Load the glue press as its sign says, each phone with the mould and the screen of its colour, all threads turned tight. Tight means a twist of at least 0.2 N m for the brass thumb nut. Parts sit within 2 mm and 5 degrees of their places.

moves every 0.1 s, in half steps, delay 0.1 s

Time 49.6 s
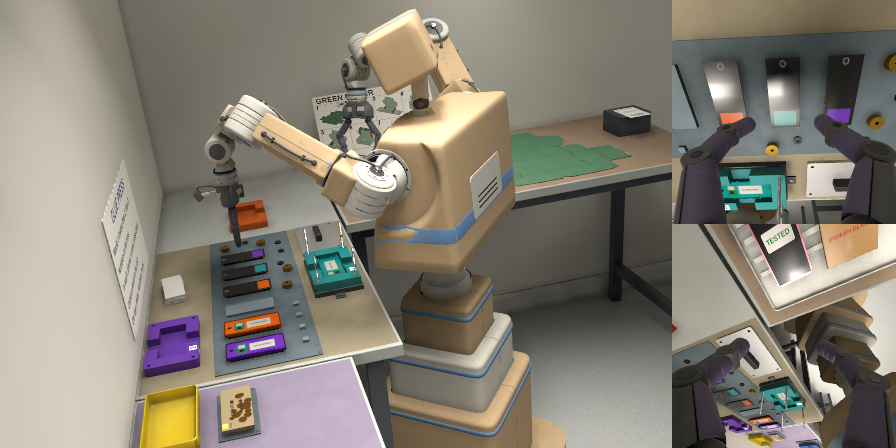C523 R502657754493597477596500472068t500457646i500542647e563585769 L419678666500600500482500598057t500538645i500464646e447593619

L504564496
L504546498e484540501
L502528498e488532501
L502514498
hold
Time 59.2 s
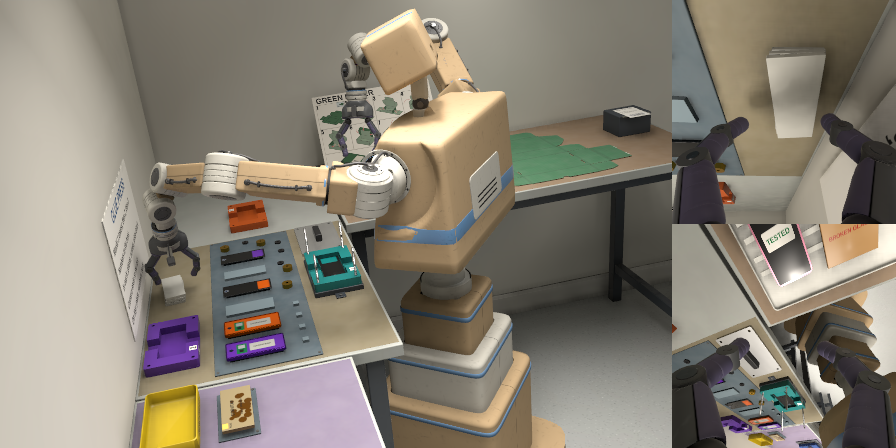C523 R502657754494597477596500472068t500457646i500542647e563585769 L379691652489594533405500470085t500552647i500450647e434613598

L504502500
hold
L504500500
L504502500i500499500
L504502500500498500500
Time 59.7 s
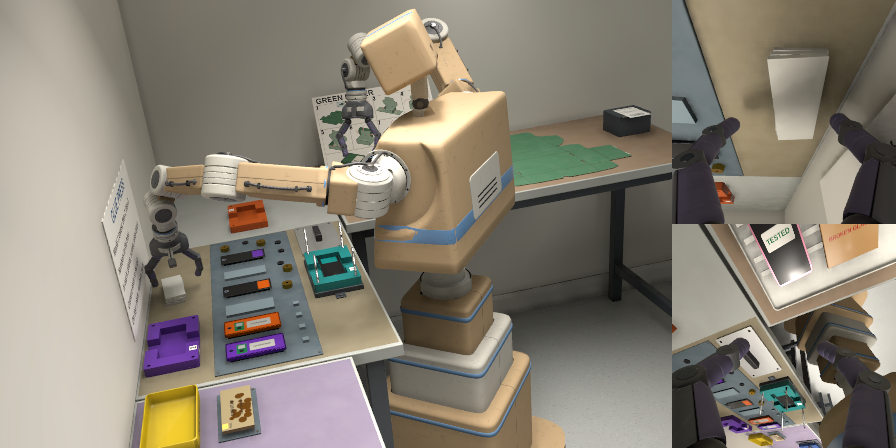C523 R502657754494597477596500472068t500457646i500542647e563585769 L379692652489593534405500469091t500555646i500447647e434614597

L504500500
L506502500
L504512500
L504520498
L504524498
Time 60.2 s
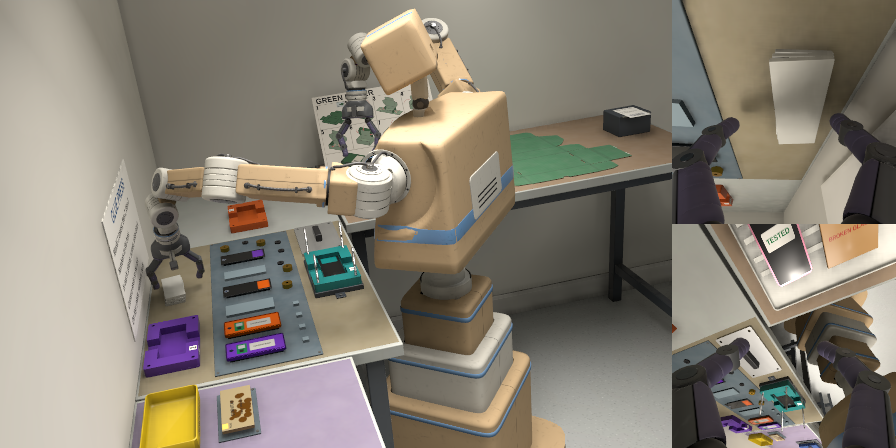C523 R502657754494597477596500472068t500457646i500542647e563585769 L379696652489593534405500469092t500555646i500446647e433615597

L502520498
L502516498
L504512498
hold
hold
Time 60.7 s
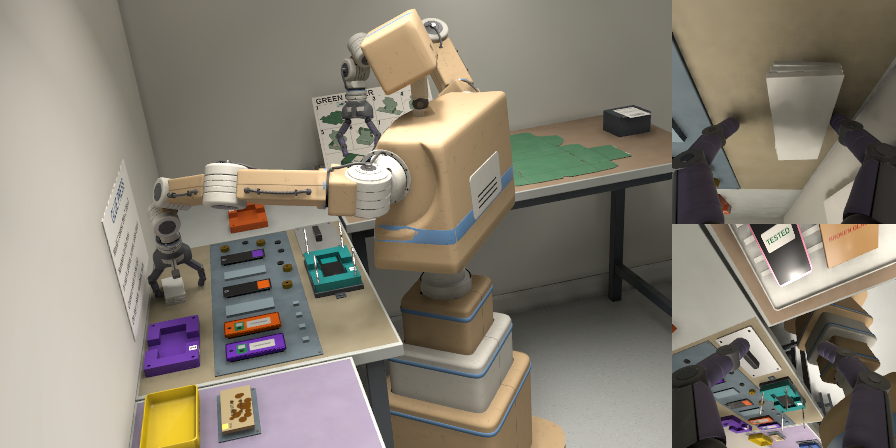C523 R502657754494597477596500472068t500457646i500542647e563585769 L379700652489593534405500469092t500555646i500446647e433618598

hold
hold
hold
L504498500
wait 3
L506498500t500488500i500511500
L508498500
Li500512500
L506498500t500504500i500501500
L508498500t500504500i500502500
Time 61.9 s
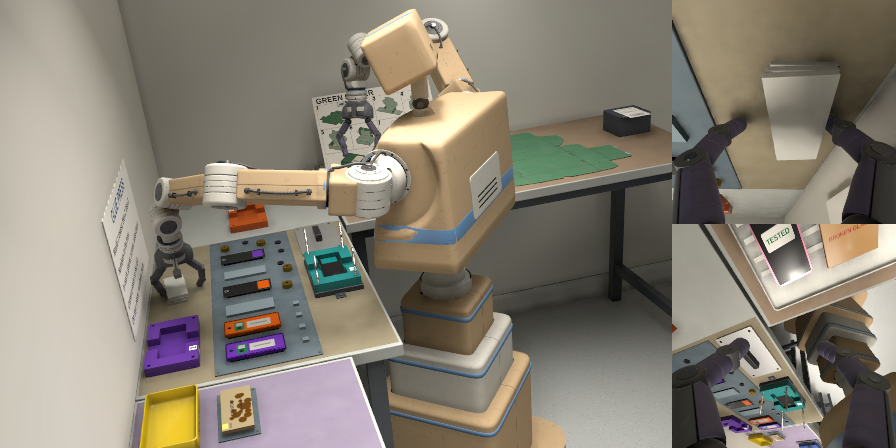C523 R502657754494597477596500472068t500457646i500542647e563585769 L380700652489593534405500469073t500545646i500456647e433618597

L508498500
L508498500t500497500i500504500
L506498500t500495500i500504500
L506498500
L506498500t500496500i500504500
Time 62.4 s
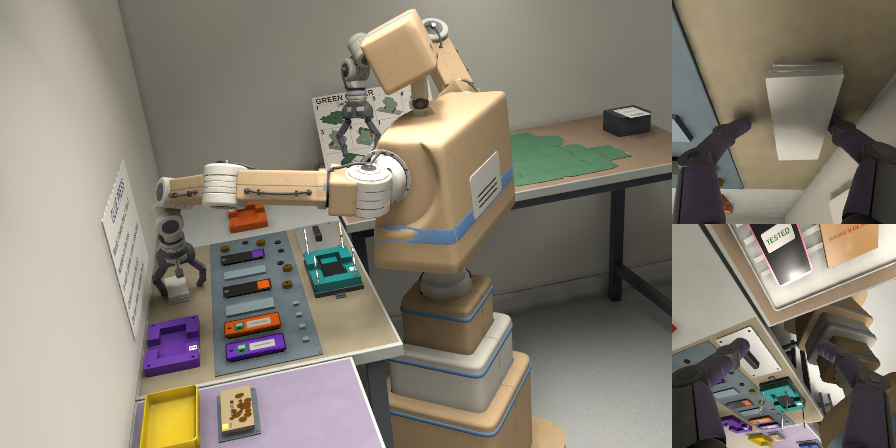C523 R502657754494597477596500472068t500457646i500542647e563585769 L381700653489593534405500469070t500547647i500459646e433617596

hold
Lt500497500i500503500
Lt500496500i500504500
L502496498
L496490496i500504500
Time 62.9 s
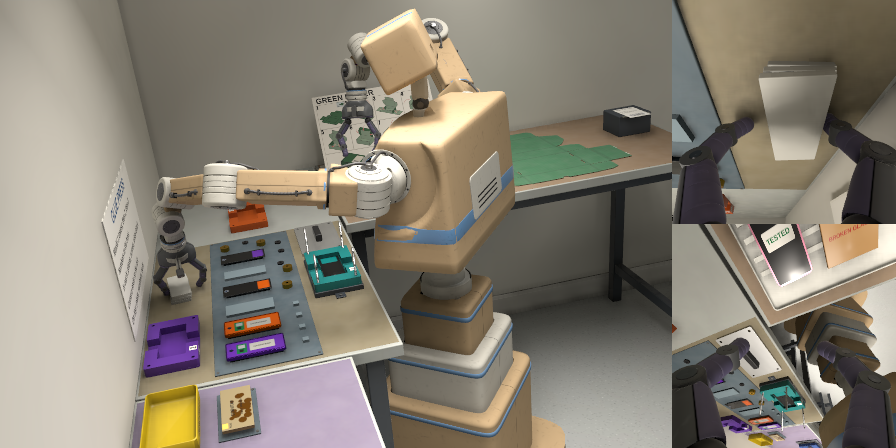C523 R502657754494597477596500472068t500457646i500542647e563585769 L382700653489593534405500469065t500544647i500462646e433617596

L490484495t500496500i500504500
L490484495t500496499
L494488494i500497500
L500492496498498500500t500499500
hold
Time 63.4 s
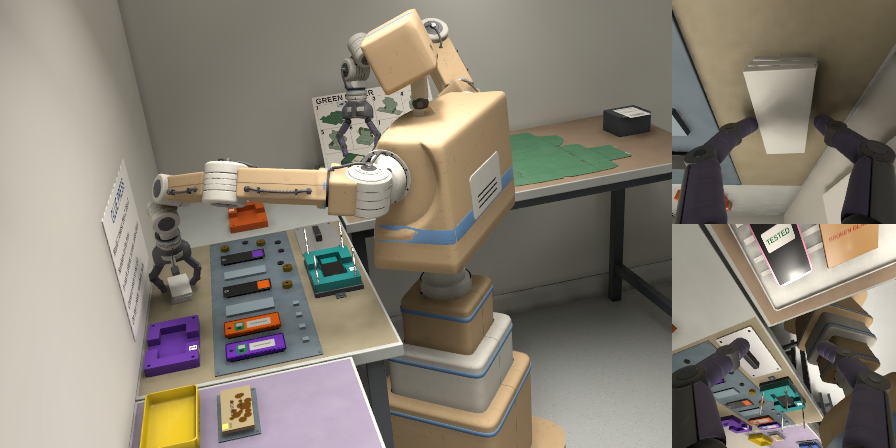C523 R502657754494597477596500472068t500457646i500542647e563585769 L379697652489593534405500469055t500538646i500466646e433617598

hold
L502498498
hold
hold
L506496498t500495500i500505500
